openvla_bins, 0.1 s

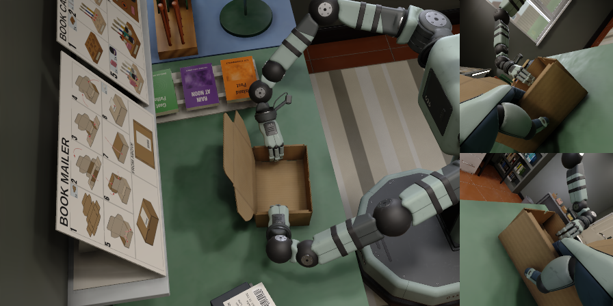R 143 4 1942, 10 68 72, 23 69 -68, 2, tips 15 35 102, 16 51 105, 4 49 104, -9 47 101. L 146 190 1805, 6 24 97, 2 97 -24, 5, tips 14 -32 103, 20 -49 104, 3 -50 104, -10 -52 101. Base. Camera 1653, -7 -55 -83

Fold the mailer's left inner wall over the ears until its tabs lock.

128 128 128 128 128 128 0 128 128 128 128 128 128 128 128 128 128 128 128 128 128 128 137 127 127 0 128 128 128 128 128 128 128 128 128 128 128 128 128 128 128
